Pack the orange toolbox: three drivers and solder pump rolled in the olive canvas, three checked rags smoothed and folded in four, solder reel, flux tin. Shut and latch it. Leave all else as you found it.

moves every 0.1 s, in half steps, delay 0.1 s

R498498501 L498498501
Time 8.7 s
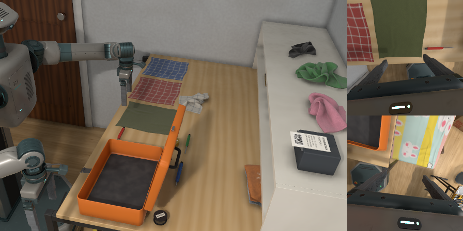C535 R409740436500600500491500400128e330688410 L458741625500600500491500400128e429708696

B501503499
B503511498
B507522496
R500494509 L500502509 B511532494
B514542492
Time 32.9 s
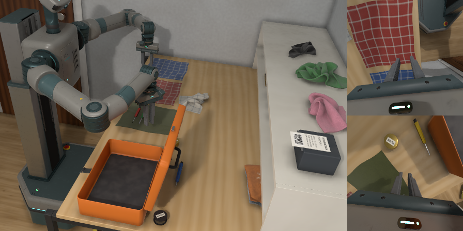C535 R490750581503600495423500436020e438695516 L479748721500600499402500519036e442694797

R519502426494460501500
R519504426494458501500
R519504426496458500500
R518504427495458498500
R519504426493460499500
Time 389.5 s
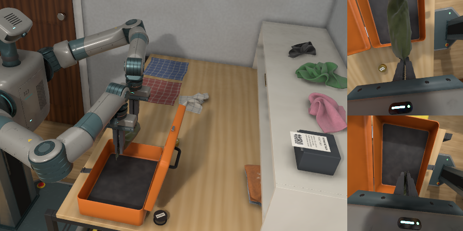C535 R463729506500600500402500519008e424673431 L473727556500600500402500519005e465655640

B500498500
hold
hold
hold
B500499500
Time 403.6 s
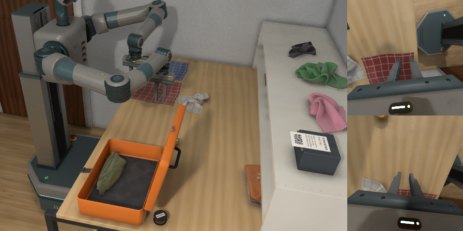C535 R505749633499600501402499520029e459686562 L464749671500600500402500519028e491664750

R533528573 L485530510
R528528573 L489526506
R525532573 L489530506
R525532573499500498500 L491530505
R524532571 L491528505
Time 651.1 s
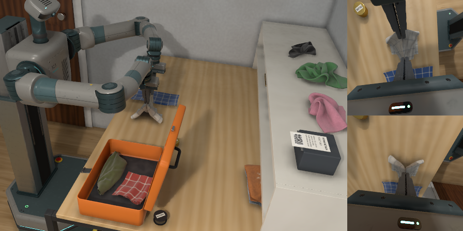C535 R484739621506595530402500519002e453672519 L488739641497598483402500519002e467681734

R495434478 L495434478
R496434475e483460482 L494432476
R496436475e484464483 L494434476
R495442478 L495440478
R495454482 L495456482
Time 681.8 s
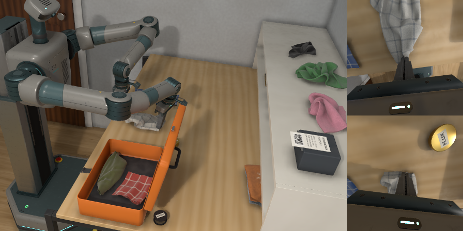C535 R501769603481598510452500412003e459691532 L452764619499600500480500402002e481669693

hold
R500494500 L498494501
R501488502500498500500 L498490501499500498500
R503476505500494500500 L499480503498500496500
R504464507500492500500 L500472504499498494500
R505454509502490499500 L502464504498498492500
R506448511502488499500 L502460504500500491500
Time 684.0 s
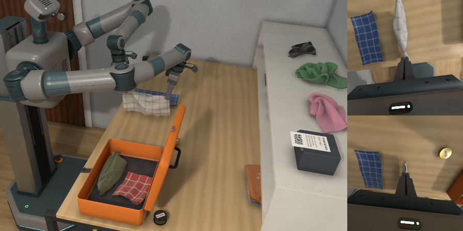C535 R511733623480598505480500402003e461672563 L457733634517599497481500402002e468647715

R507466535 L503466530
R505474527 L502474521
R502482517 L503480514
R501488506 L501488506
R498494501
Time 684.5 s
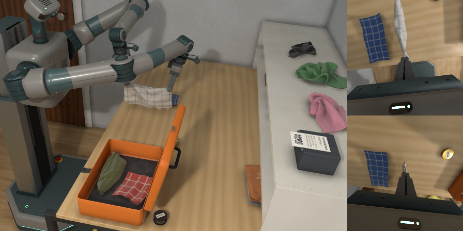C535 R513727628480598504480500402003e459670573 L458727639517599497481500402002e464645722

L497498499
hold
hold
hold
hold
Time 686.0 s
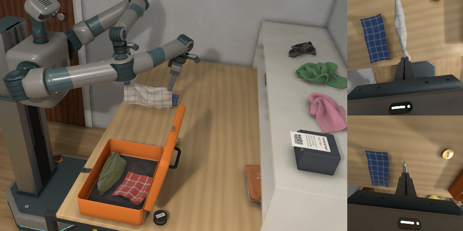C535 R513727628480598504480500402003e459670572 L458727639517599497481500402002e464645722

hold
hold
hold
hold
hold
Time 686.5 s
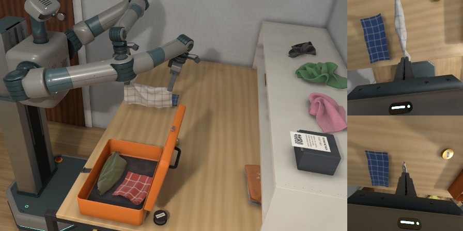C535 R513727628480598504480500402003e459670572 L458727639517599497481500402002e464645722

hold
hold
hold
hold
R498502496 L497502499
R499508498 L497508499499500498500
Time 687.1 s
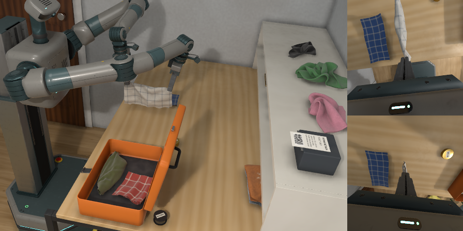C535 R513728628480598504480500402003e459670572 L458728639517599497481500402002e464645722

R499520498 L496520500
R500532500 L494532501
R500540500500498500500 L494538501502500499500
R501542497502498499500 L495542498504500498500
R496540493506498499500 L495540496508500498500
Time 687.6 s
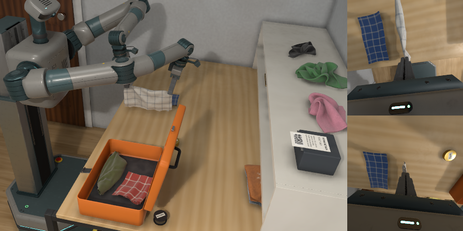C535 R513735628480598505481501402003e460674572 L457735639518598498481501402002e466649721

R495536487510500497500 L494538489510500497500e526506455
R494532480512500498500 L493534483512500498500
R493530479514500497500 L493530479514500497500
R492528477515500499500 L494528476514500497500
R490528473514500497500 L492528472514500497500
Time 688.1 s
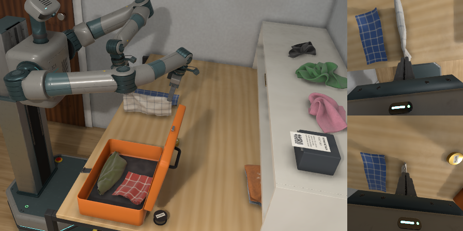C535 R513742625482598512481509402003e462679559 L457742636519598506481510402002e472649707

R491528471514500497500 L491528471512500498500
R493528470514500497500 L493528470514500497500
R492528468515500499500 L493528470514500497500
R492528468515500499500 L491528471514500497500
R493526470514500497500 L491528471512500496500
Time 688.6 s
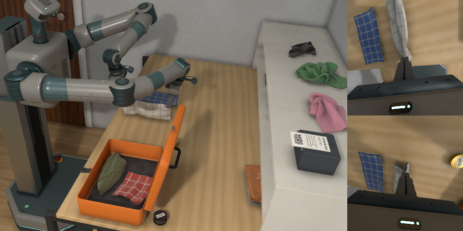C535 R512749619483596523481520404003e461685544 L455749630521596516481520404002e477651688

R491528471514500497500 L493528470512500496500
R491526471514500497500e492526447 L493528470512500498500
R490526469513500500500 L492528468514500497500
R492526468512500498500 L492526468514500497500
R492526468512500498500 L490526469512500496500
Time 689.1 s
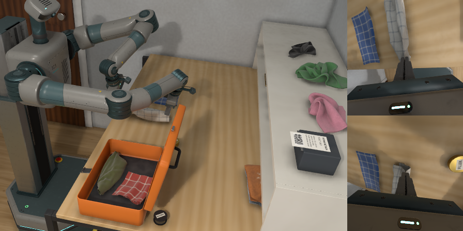C535 R510756612485593533482530406003e459691532 L454756623523593527482531407002e479655670

R493526470512500498500 L491526471512500496500
R491526471512500498500 L491526471510500497500
R491524471512500498500 L493526470512500498500
R490526469512500498500 L493526470511500499500
R493524470512500498500 L493524470511502499500
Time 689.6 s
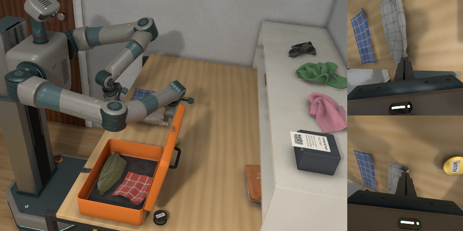C535 R509762605487590542482539410003e455698521 L453762616525590535482540410002e478660655

R493522470510500497500 L491522471510502497500
R493518474508500498500 L492518472
R492512477 L492514477504500498500
R494508480 L496508484
R496504488 L497504490
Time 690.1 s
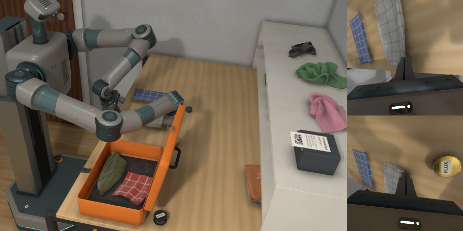C535 R508765599488588546483544412003e451702513 L452766611526589538482543412002e477664645

L497500495
hold
L498498501502500499500
hold
hold
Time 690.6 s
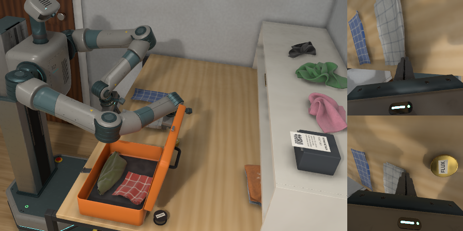C535 R508766599487588546483543412003e451703513 L451766610526588539483544412002e477664644

hold
hold
R497496504
R498496505 L500498504
hold
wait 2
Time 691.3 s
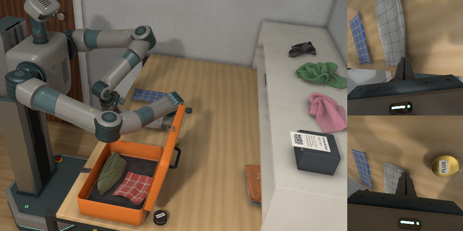C535 R508765599487588546483543412003e451703513 L452766611526588539483544412002e477664644

hold
R498498501500500500514 L498500501500500500515
L498500501500500500514
hold
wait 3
R499494498 L497494499
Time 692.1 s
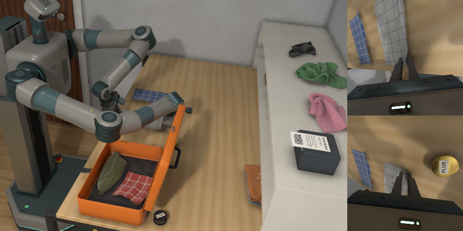C535 R508765599487588546483543412017e451703513 L452766611526588539482544412016e477664644

R500488496 L495488496498500501500
R499478489497500499500 L493476490496500502500
R499468485 L491468487
R497462481496504500500 L492460486494502501500
R496460480495508503500 L495458487493506504500
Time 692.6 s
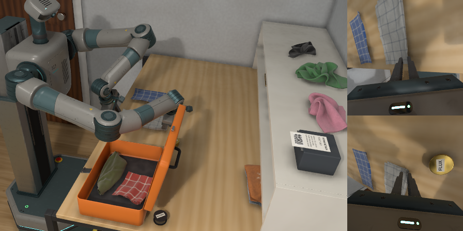C535 R508760596488589544482542411017e451700512 L450760608525590536481541411016e476661645

R491462482493516508500 L502462499489514506500
R486466487493522513500 L510468510487522509500
R482472492494528514500 L519472522485530510500
R481474494494532514500 L521474527484534513500
R480476493492534515500 L523476531484536513500e512488611
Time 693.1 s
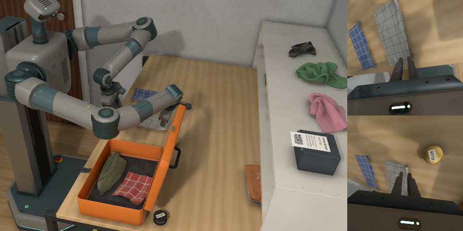C535 R505754593488590542464536414017e450694508 L453754610524594524464532412016e478657659

R480476493492534515500 L523476531484536513500e509492618
R480476493492534515500 L523476531483536511500
R480474493493536517500 L523476531483536511500
R478476493493536517500 L523476531483536511500
R478476493493536517500 L525476530484536513500
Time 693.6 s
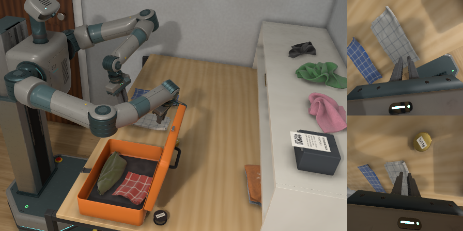C535 R501749592488591541439525425017e448689505 L459749616519598506439517423016e479656685

R478476493492534515500 L525476530486536512500
R478476493492534515500e497474495 L525476530486536512500
R478478496492536515500e493470490 L525480530485536510500
R477480499494536514500 L526482527487536509500
R472488508496538514500 L527490524492538506500
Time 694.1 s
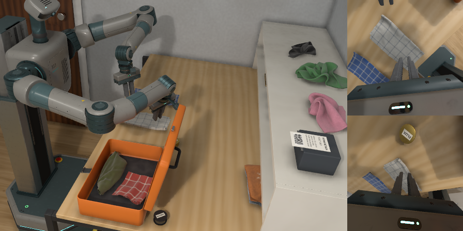C535 R497745591488591539418513444017e446683502 L464745623510599491419503441016e475660710

R472492515499538510500 L531492520498540505500
R468498522499538507500 L531500515501540502500
R467502522499540507500 L533502514503540501500
R464502526499540507500 L533502514503542501500
R465502528498540505500 L533502514503542501500
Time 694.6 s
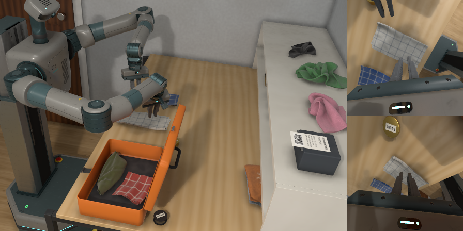C535 R491745595494591540405507470017e444680499 L472744627504599488405500468016e473664718

R465502528500540504500 L533504514503542501500
R467504527500540504500 L534504513502540499500e499512510
R467504527501540506500 L534504513502540499500e498506505
R467502527499540507500 L534502513502540499500e499506503
R466502525498538505500 L533502514504540498500e502514504
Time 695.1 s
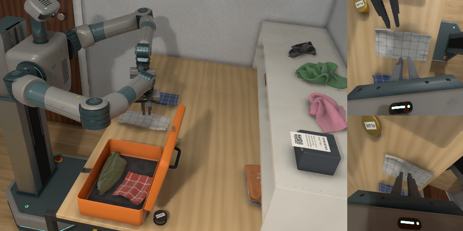C535 R483746601504592540400502504017e443677498 L480746630499599490400500502016e472667721

R469502523498534505500 L529502512504536498500e503512501
R478500519499526503500e504480512 L521502509502528499500
R483500511499518503500 L514500506502518499500
R489498506
hold
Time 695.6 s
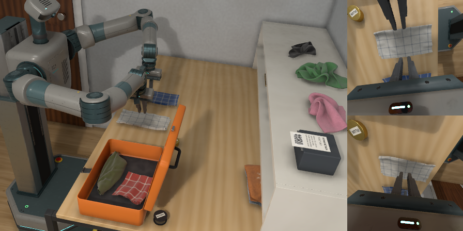C535 R479746605508592538402500519017e444673500 L484746632498600491402500519016e472668721

hold
L497498499500500500500
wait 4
R498500496 L496498497
hold
hold
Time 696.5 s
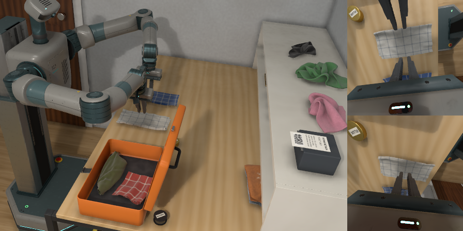C535 R479746604508592538402500519017e443673500 L484746632498600491402500519016e472668721

hold
hold
R498504501502500499540 L498506496502500499540
R498512501504500498540 L496514493502500499540
R496528502506500499540 L495532487504502500531
R496540500506500499516 L495544482506500499500
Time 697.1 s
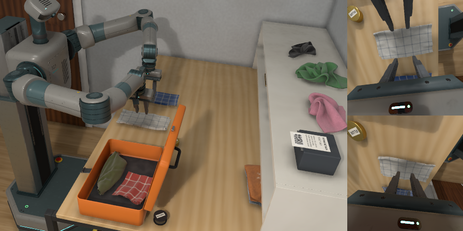C535 R479748604508592539402501519057e443675499 L484748631498600492402500519068e473669719

R496552502508500498500 L493556479508500498500
R496554502508500498500 L492560477510500497500
R496550502508500498500 L492556481
R496542502 L495548487
R498536501 L496540493502500499500e509518479
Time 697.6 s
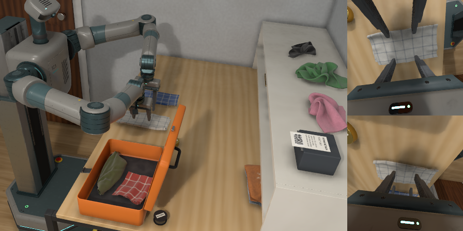C535 R479759605509589544402500519068e443684497 L483760627499600498402500519068e478675711

R497532504 L498532496
R499528503 L499528498
R499526503 L497526499
R498520501e504512503 L497518499
R498512501e504506503 L499512498
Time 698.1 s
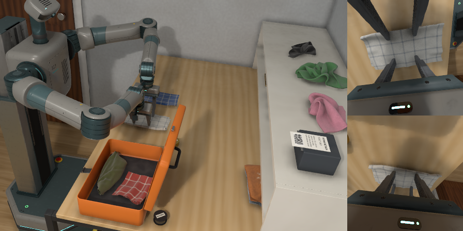C535 R479766605509589545402500519068e443688498 L483768626499600498402500519068e479678709

Re501500502
hold
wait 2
R498500501 L497500499
R499504503 L498502501
R497506504 L498506501
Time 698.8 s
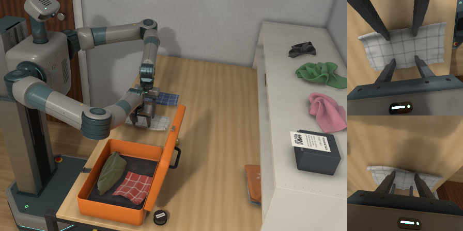C535 R479767605509589545402500519068e443688498 L483768626499600498402500519068e479679709

R497508504 L498508501
R497506504
hold
hold
R498504501500500500500
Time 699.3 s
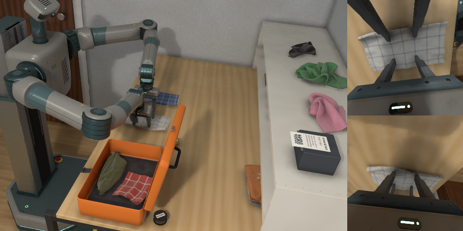C535 R479768606509589545402500519068e444689498 L483769626500600498402500519068e479679709

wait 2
R500502500500500500490 L497504499500500500490
R498504501500500500490 L497506499500500500490
R498504501499500498490 L498506501500500500490
R498506501499500498490 L498506501500500500490
R498506501500500500490 L498506501500500500490
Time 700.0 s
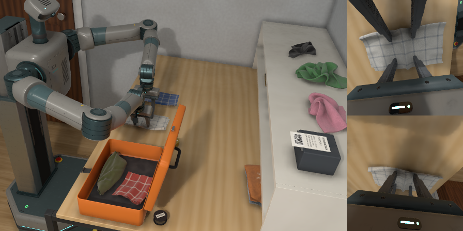C535 R479768606509589545402500519049e444689498 L483769626500600498402500519048e479679708

R498506501500500500490 L498506501500500500490
R500506500500500500490 L498506501500500500490
R500506500500500500490 L498504501500500500490
R500508500498500501490 L498506501500500500490
R498508501498500501490 L498506501500500500490
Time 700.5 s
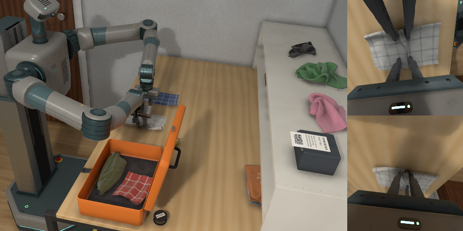C535 R479768606509589545402500519026e444690498 L483769626500600499402500519022e479679708

R498508501497500499490 L498506501500500500491
hold
R498508501500500500497
hold
L498504501
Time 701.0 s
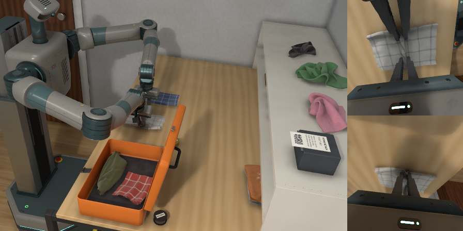C535 R479768606509589545402500519014e444689498 L483769626500600499402500519014e479679708

hold
hold
R496504497 L498502501
R496502497 L498498501
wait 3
R496502497498500501493 L498498501500500500493
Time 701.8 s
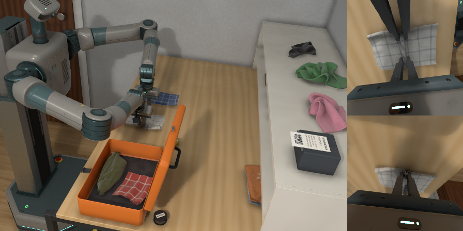C535 R479768606509589545402500519014e444689498 L483769626500600499402500519013e479679708

R496502497498500501493 L498500501500500500493
hold
R499502498
hold
L497500499500500500490
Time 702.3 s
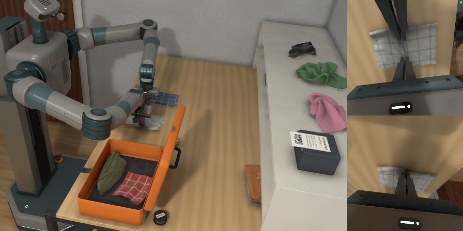C535 R479768606509589545402500519005e444689498 L483769626500600498402500519004e479679709

hold
hold
hold
L498500501
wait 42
R497498499 L498496501
R497494499 L498492501
R497484499 L498484501
R497474499 L498474501
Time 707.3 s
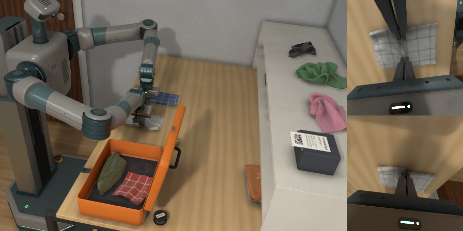C535 R479767606509589545402500519005e444689498 L483768626500600498402500519004e479678709

R497466499 L498466501
R496462497 L498462501
R497460499 L498460501
R499458498499500498500 L498460501
R499456498 L498456501
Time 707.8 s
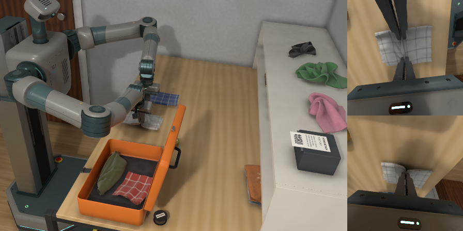C535 R479759606509589545402500519005e443684498 L483760626500600498402500519004e478674710

R497450499 L499450503
R497446499 L498444501
R497442499e496462502 L498442501e494466501
R496440497 L498440501e493464499
R496438497 L499438498e493464499
